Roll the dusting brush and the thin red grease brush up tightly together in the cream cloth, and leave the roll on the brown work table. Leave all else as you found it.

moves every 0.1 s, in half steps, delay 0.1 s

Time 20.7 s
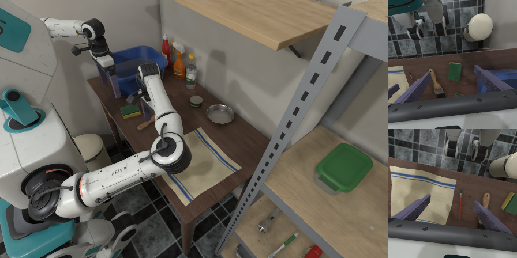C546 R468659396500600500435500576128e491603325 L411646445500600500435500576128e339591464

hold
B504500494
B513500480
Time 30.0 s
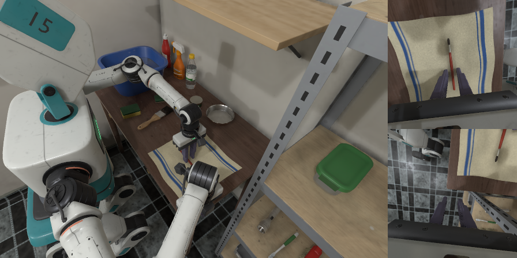C546 R511675312500600500581500558032e479622246 L501686382500600500424500436024e446608432

L412470599498412501515
L410484603498404501500
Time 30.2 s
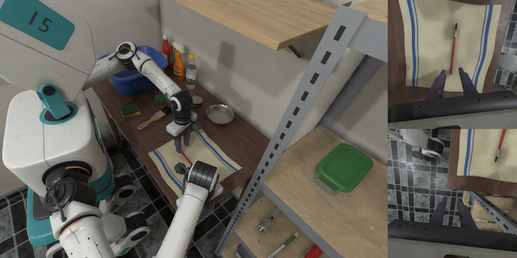C546 R511674312500600500581500558032e479622246 L493680392501600500443501418038e439599443

L405488604500402503504
L405492604500402503500e399464576
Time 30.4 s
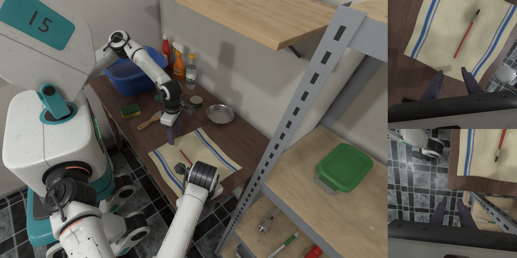C546 R511675312500600500581500558032e478622246 L483678403502600500476500403053e429594454

L406498606500402503500e392470566
L406504606500402503500e387482563
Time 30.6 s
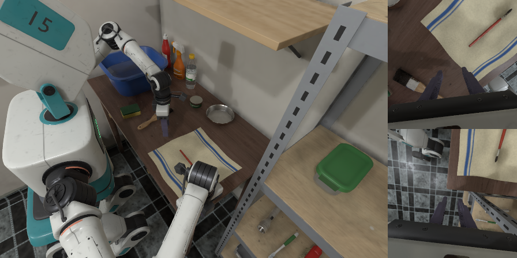C546 R511675312500600500581500558032e478622246 L473677415502600500513499401058e418590464

L409508599498406504500e389496554
L428514578500434503500
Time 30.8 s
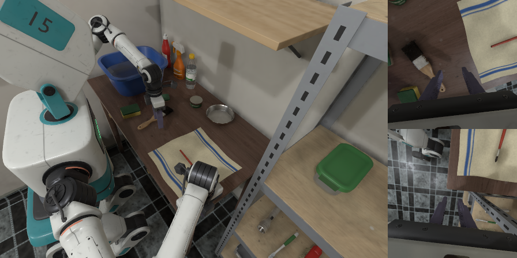C546 R511675312500600500581500558032e478622246 L463677426502600500548499412058e405588471

L451518555502464503500e442522532
L474512529502484503500
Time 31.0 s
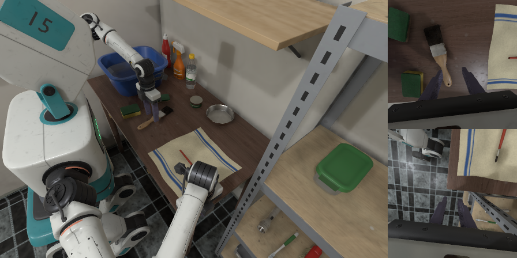C546 R511675312500600500581500558032e479622246 L455678435502600499570498429058e394589476

L490506510
hold
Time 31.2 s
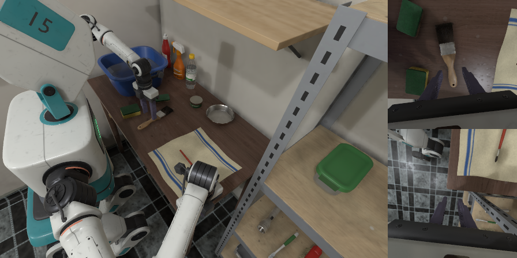C546 R511675313500600500581500558032e479622246 L452680439501600499575499434058e391591479

hold
L494522495500500500488
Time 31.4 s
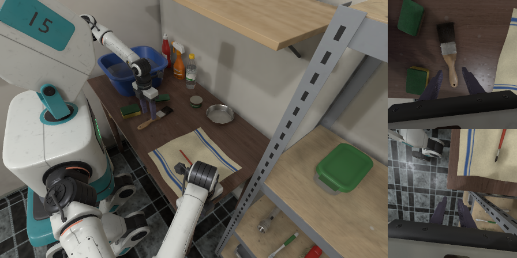C546 R511675312500600500581500558032e479622246 L452680439501600500575499434058e391591479

L489544488e511524509
L492546489e513534515
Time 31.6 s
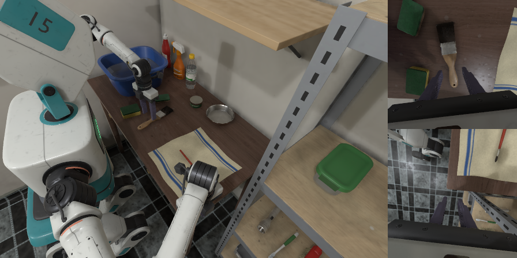C546 R511675312500600500581500558032e479622246 L451682439501600500575499434058e391592479

L495538494
L499530498
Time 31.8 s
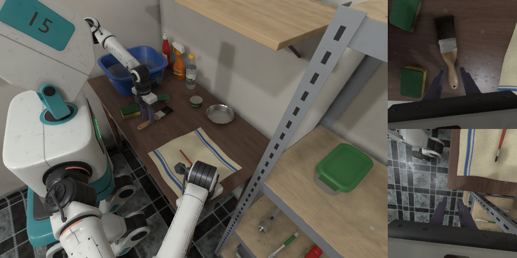C546 R511674312500600500581500558032e479622246 L450687437501600500575500434046e393596480

L500522500
hold
